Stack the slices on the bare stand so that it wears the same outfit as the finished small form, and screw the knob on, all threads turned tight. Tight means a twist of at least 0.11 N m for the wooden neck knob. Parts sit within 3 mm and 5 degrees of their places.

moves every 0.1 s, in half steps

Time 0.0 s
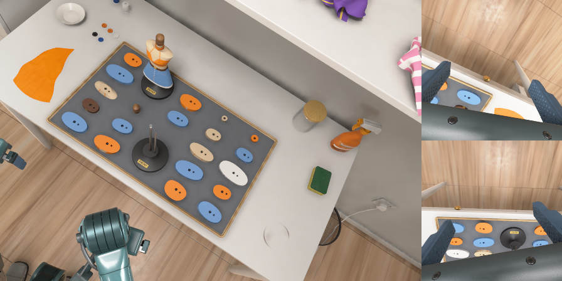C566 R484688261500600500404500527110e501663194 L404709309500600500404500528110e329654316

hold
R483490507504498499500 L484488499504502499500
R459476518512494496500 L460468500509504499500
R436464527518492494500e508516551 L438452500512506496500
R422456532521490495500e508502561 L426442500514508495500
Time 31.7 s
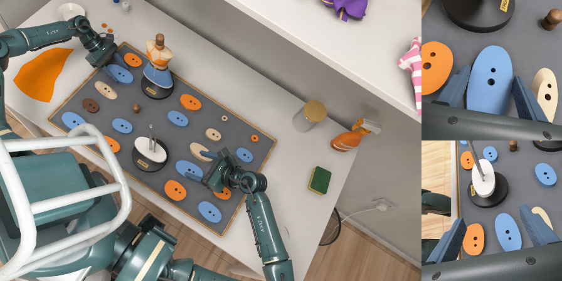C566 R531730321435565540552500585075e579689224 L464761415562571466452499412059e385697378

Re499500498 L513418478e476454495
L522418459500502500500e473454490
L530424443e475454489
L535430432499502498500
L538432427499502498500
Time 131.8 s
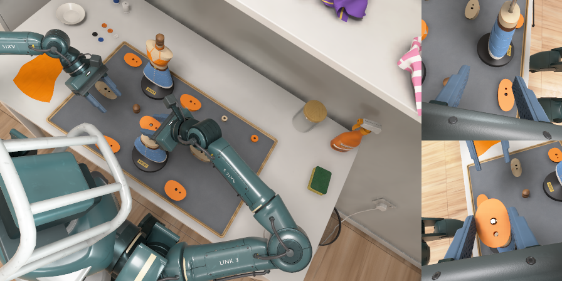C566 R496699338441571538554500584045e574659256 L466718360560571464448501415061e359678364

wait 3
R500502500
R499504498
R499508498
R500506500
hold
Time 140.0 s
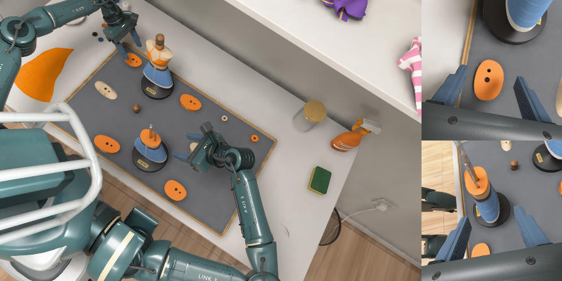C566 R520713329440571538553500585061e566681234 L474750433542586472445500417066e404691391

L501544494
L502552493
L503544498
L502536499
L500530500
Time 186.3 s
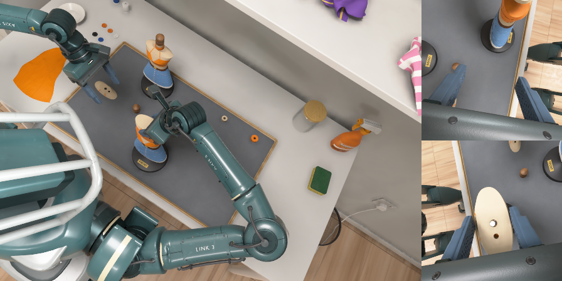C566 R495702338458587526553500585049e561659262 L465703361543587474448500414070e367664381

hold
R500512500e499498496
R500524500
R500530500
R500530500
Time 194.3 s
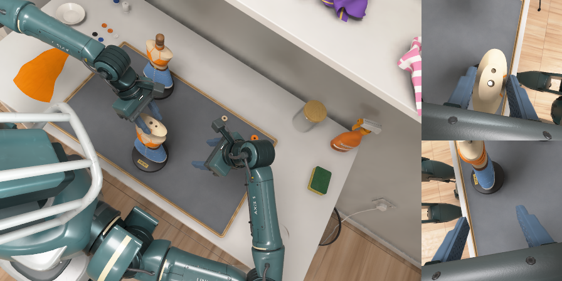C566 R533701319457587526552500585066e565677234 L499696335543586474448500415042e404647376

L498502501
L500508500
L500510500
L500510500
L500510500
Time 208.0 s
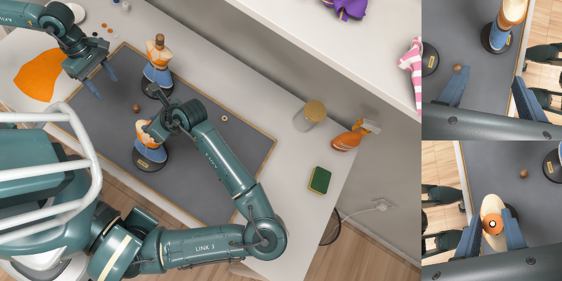C566 R495700338458587526552500586028e561659262 L465698361543587474448500414059e367662380

R501502502
hold
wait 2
R500502500
R499504498
R499508498
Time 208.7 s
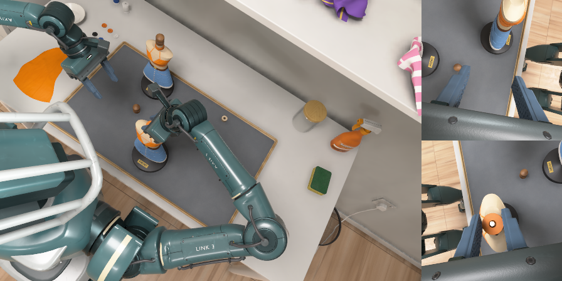C566 R495701338458587526552500586028e561659262 L465698361543587474448500414059e367662380

R500508500
R500506500
hold
hold
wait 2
R500508500
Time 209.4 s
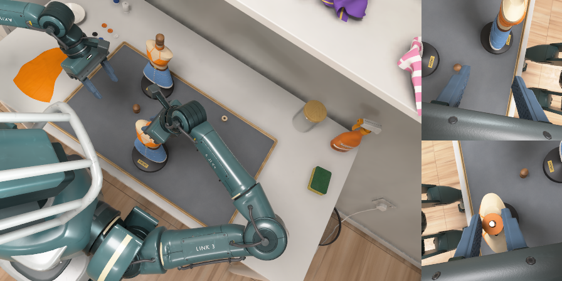C566 R495702338458587526552500586028e562660262 L465698361543587474448500414059e367662380

R500518500500500503500
R500520500
R500516500
R500510500
hold
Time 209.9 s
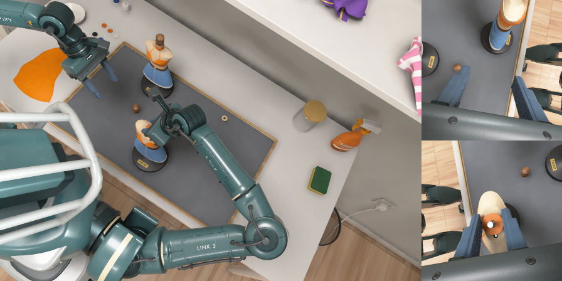C566 R495706338457586526552500586028e562662262 L465698361543587474448500414059e367662380

hold
hold
hold
R500500500500500500516
hold
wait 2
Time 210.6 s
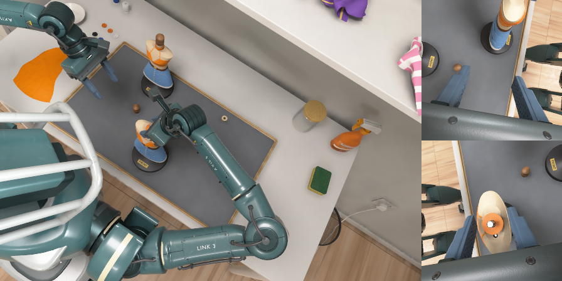C566 R495706338457586526552501586044e562662262 L465698361543587474448500414059e367662380

hold
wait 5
R525488484
R552476469
R574470473502504499500
R583472491500508500500e504514455
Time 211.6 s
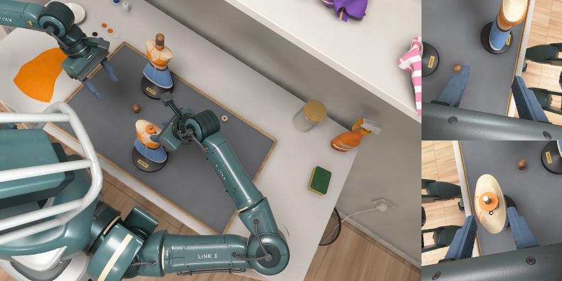C566 R505701334457586527553500585044e564665254 L465698361543587474448500414059e367662380

R584488527500514500500e501506484
R584510557499520498500e502504513
R581532570499522498500e502506530
R576548570500520500500
R571560567500520500500
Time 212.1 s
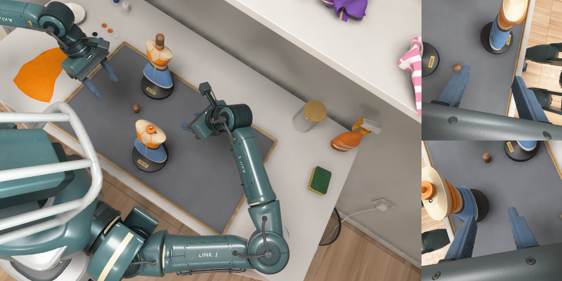C566 R527705347462586533566501575044e565668256 L465698361543587474448500414059e367662380

R569568564500520500500
R565572562502518499500
R563576558502518499500
R561580557502518499500e500518540
R560580555500516500500e497522544
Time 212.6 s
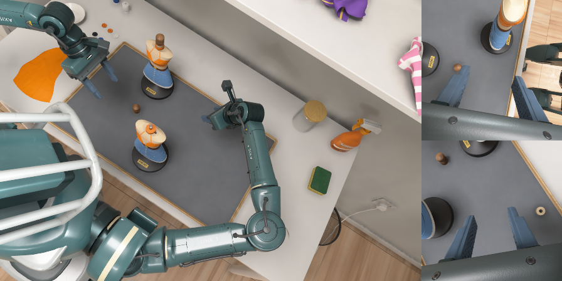C566 R544725363468586538577501563044e566674266 L465698361543587474448500414059e367662380

R560580555500516500500
R559580556502518499500
R556576553502516499500
R553572548502514499500
R542560541500514500500
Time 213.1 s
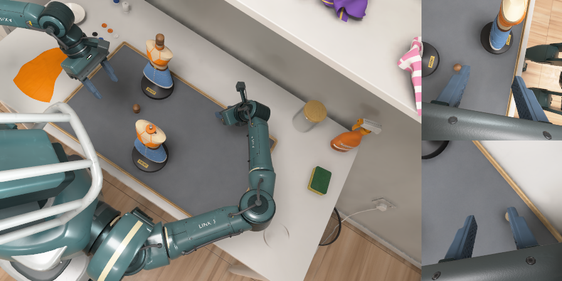C566 R560745377473586543585501552044e564684279 L465698361543587474448500414059e367662380

R532544531500510500500
R516522518
R505508506502502499500
hold
hold
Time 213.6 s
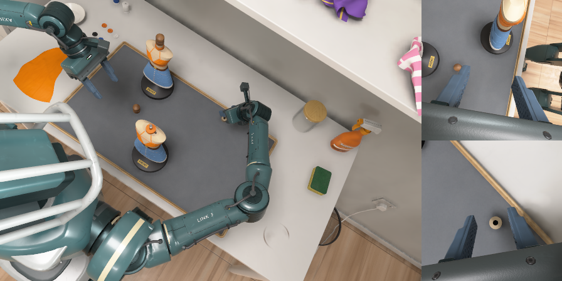C566 R564751381475586544588500548044e563688284 L465698361543587474448500414059e367662380

R500524500499500498496
R499550498
R499558498500500500497
R500546500
R500536500
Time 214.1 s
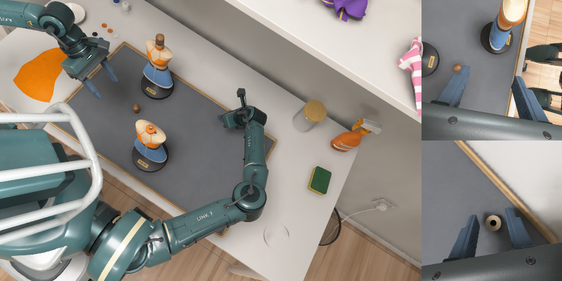C566 R564761381476587544588500548037e563693285 L465698361543587474448500414059e367662380

R499528498
R500516500
R500506500
hold
hold
R500504500498500501496
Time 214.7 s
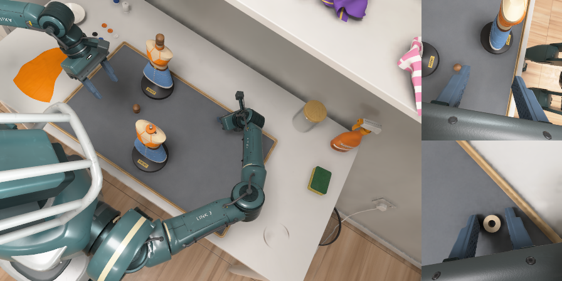C566 R564765381476586544588500548037e562695286 L465698361543587474448500414059e367662380

hold
hold
R499504498500500500496
hold
R499504498498500501496
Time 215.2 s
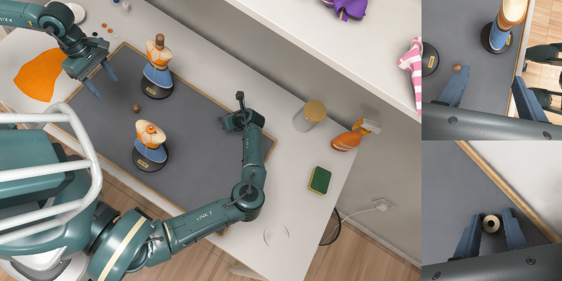C566 R564765381476586544588500548029e562695286 L465698361543587474448500414059e367662380

hold
R497504500498500501496
hold
R496504498500500500496
hold
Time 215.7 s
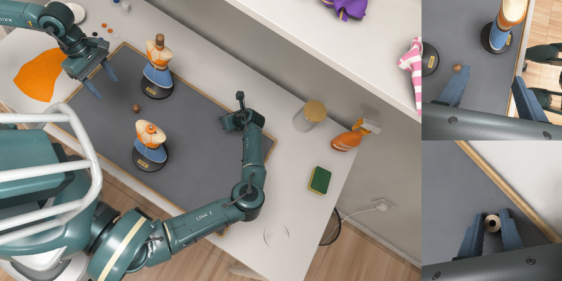C566 R564765381476586544588500548022e562695286 L465698361543586474448500414059e367662380

hold
hold
hold
R496472498498498501500
R491440494e504460492
R477418485500494500500
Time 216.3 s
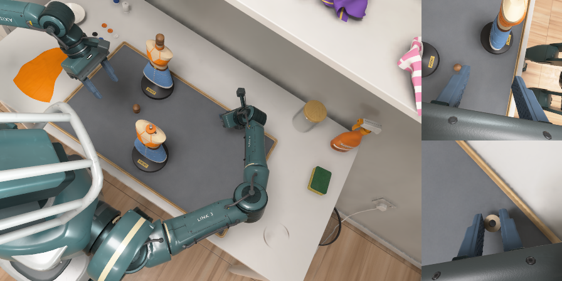C566 R562757380476586544587500549022e563691284 L465698361543586474448500414059e367662380

R456420473500490500500
R440426465500486500500
R430430459500484500500
R425434456498484501500
R427434454498484501500
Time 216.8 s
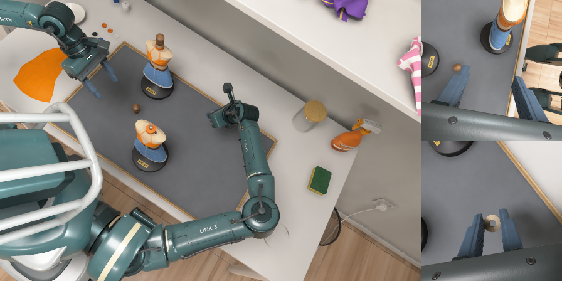C566 R545738369470587540580500559022e565679274 L465698361543586474448500414059e367662380

R427434454500482500500
R425434456500482500500e499468468
R425436456498484501500e497468475
R425436456498484501500e495468476
R425434456500482500500e493468480
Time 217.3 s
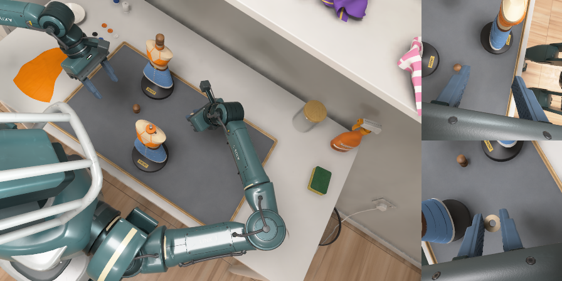C566 R526720357465587535571500571022e565670265 L465698361543586474448500414059e367662380

R427434454500482500500
R428434456498484501500
R428436456498484501500
R427436454500484500500
R428436456500484500500
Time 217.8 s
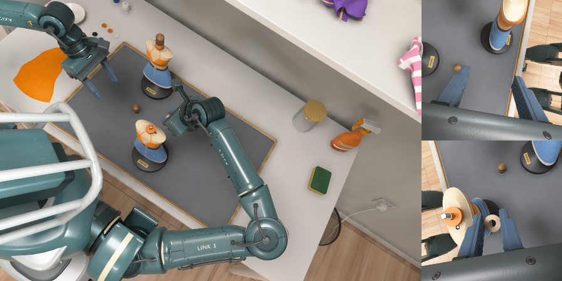C566 R506703345460587530559499580022e563663262 L465698361543586474448500414059e367662380

R436442460498484501500e487470499
R446456467500486503500e487472499
R461482477501490502500e493486500
R478504487
R491510494
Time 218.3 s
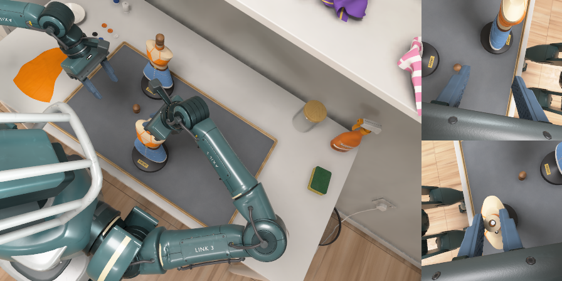C566 R495696338457587526552500585022e561658262 L465698361543587474448500414059e367662380

hold
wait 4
R500502500
R499506498
R499510498
R500510500
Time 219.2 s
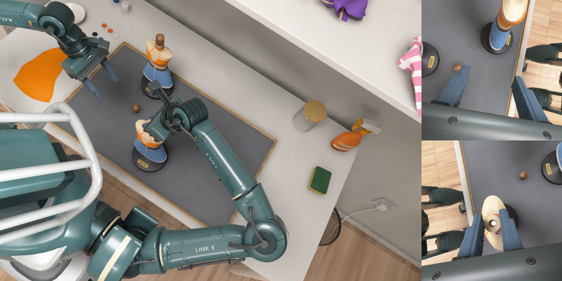C566 R495698338457586526552500585022e561659262 L465698361543587474448500414059e367662380

R500510500
R500508500
R500508500
R501508502
R500510500
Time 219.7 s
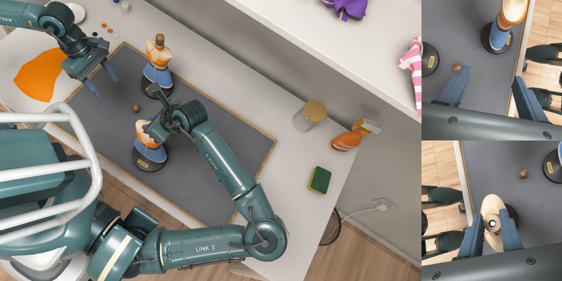C566 R495700338457586526552500585022e561659262 L465698361543587474448500414059e367662380

R500510500
R500508500
hold
hold
hold
R500506500
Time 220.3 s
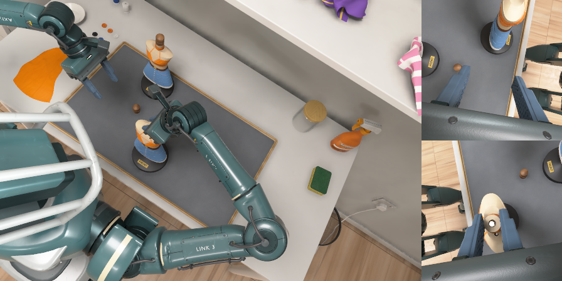C566 R495702338457586526552500585022e562660262 L465698361543587474448500414059e367662380

R500512500
R500510500
R500504500
hold
hold
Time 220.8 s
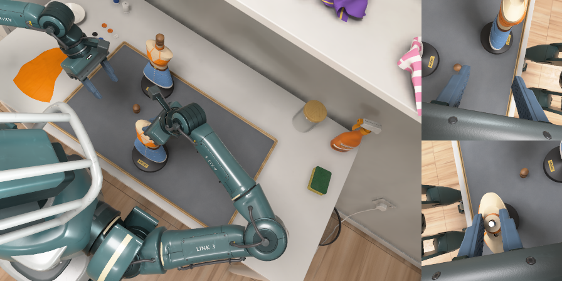C566 R495703338457586526552500585022e562661262 L465698361543587474448500414059e367662380

R500500500497498500516
hold
R500500500500500500500
hold
hold
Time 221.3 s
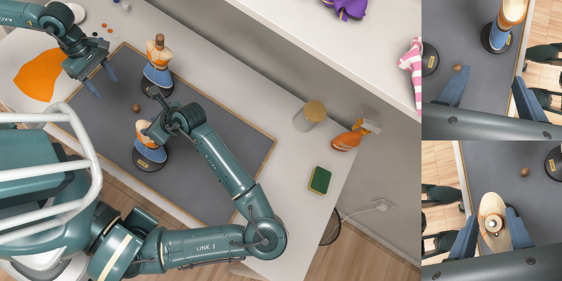C566 R495703338457587526552500586038e562661262 L465698361543587474448500414059e367662380

hold
hold
R500494500e499490498 L500494500e500494500
R500482500e499478498 L500482500e500482500
R500468500e500468500 L500468500e500468500
R500458500e500460500 L500456500e500458500
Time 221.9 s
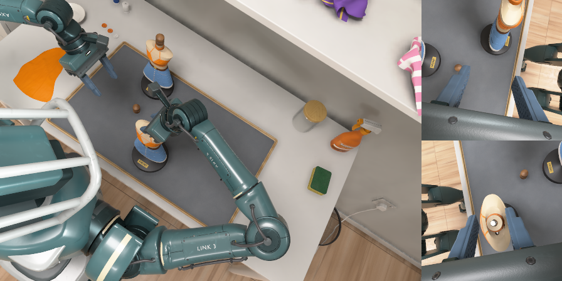C566 R495698338457587526552500586038e562657262 L465693361543586474448500414059e367658380

R500448500e500454500 L500448500e502454499
R500450500e500454500 L500450500e502454499
R500454500e500456500 L500452500e500456500
R500456500e500456500 L500456500e500456500
R500458500e500458500 L500458500e500456500
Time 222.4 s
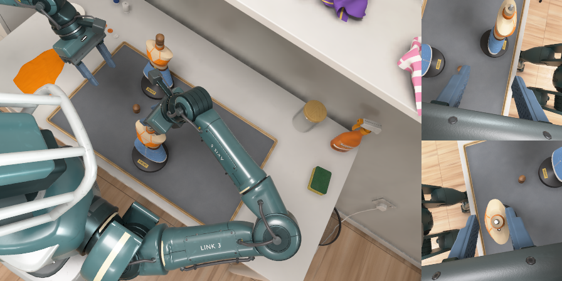C566 R495685338457587526552500586038e562645262 L465680361543586474449500414059e367646379

R500458500e500458500 L500460500e500458500
R500460500e500458500 L500460500e500460500
R500460500e500458500 L500460500e500460500
R500460500e500460500 L500458500e500458500
R500460500e500460500 L500458500e500458500
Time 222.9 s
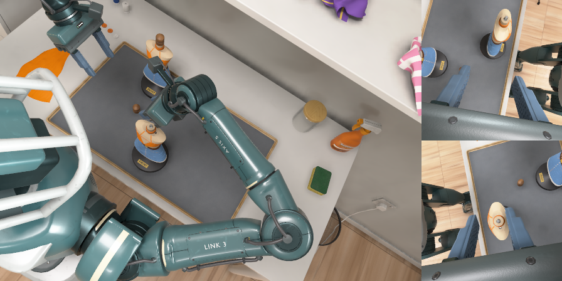C566 R495674338457587526552500586038e561633262 L465669361543586474448500414059e367635379

R500460500e500460500 L500460500e500460500
R500460500e500460500 L500462500e500460500
R500464500e500462500 L500466500e498462501
R500476500e503466500 L500476500e498466501
R500490500 L500488500
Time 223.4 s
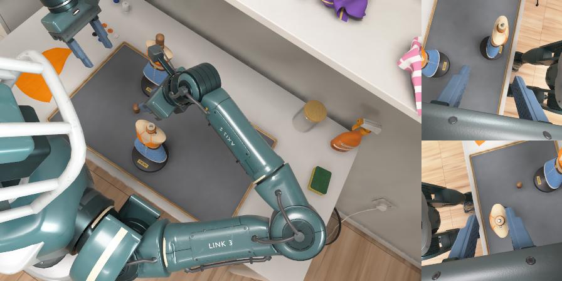C566 R495665338457587526552500586038e562623262 L465660361543587474448500414059e367624380

hold
L500500500
hold
hold
R521510485504504505500 L505532506504498505495
R543524471506508508500 L512566513506494508500
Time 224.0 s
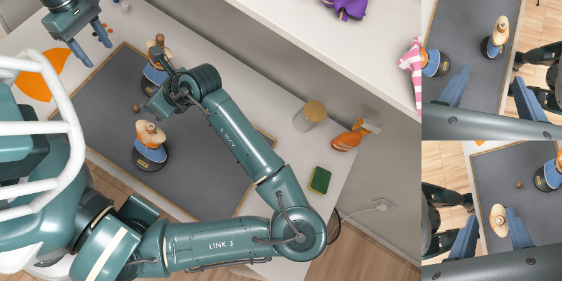C566 R496666337457586527553500585038e563624260 L465663362542587475449500414059e368624380

R560534461508510511500 L519592519507492512500
R566536454509510513500 L520600520508492514495e539506516
R569538452511510515500 L519606523509492516500e549504516
R569538452511512515500 L518604521509492516495e555508517
R567536456509512513500 L518604521509492516500e557514517
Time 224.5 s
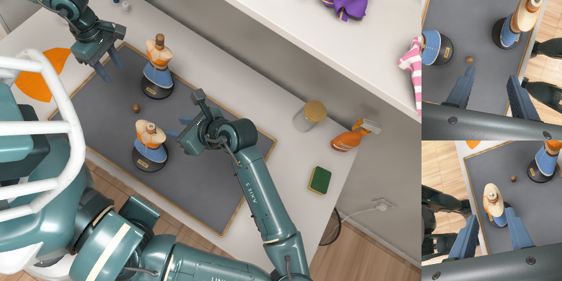C566 R514676325449577539561500579038e565644233 L470689367531594484455500411044e379627385

R559534459507510510500 L517604523509492516497e559518516
R548528467506508508500 L518604524508490514500e567522513
R535520477505506506500 L518604524506490515500e568526512
R521510487 L517604523507492517500e571532510
L517604523507492517500e576538506
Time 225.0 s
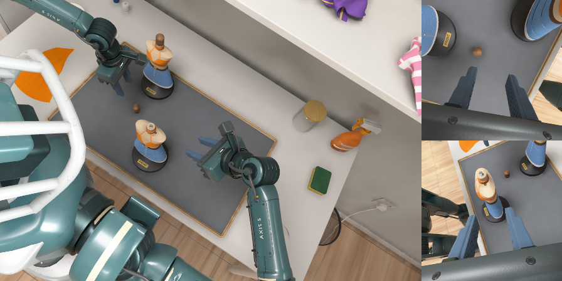C566 R526682318447571546566500575038e560654217 L475718373518598492463500407041e397633388

R500500500500500500500 L517604523506492515500e574544503
L518602521506492515500
L517598520506492515500
L516590518507492512500
L512574516505494511500
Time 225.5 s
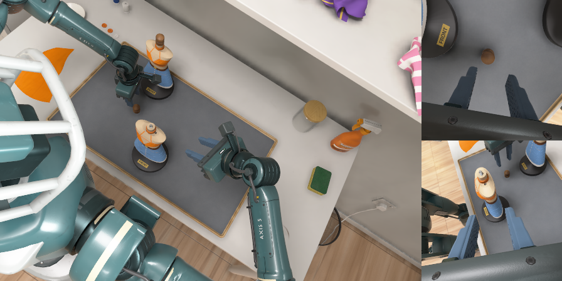C566 R526682317447571547566500575038e560654217 L480744379504600498470500405041e415647388

L509554513503496508500
L505530506e515528497
L501510502501498502500e500512500
hold
R500500500
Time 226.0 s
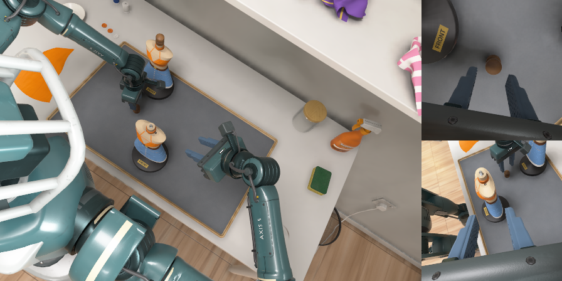C566 R525682318447571546566500575038e560654217 L481752380500600500472500404041e420654387

L500502500
L500518497
L502536493
L504540495e505534496
L502534499e499538498
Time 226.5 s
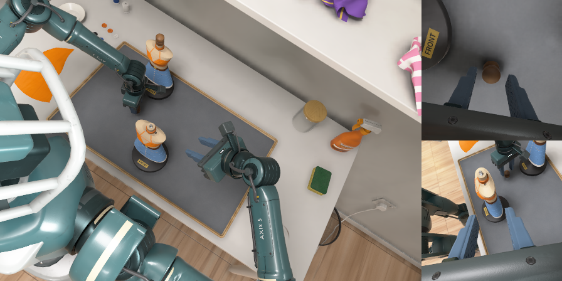C566 R526682318447571547566500575038e560654217 L482759380500600500472500404041e421658386

L498530501e494534499
L498530501
L500528500
L500522500
L500514500
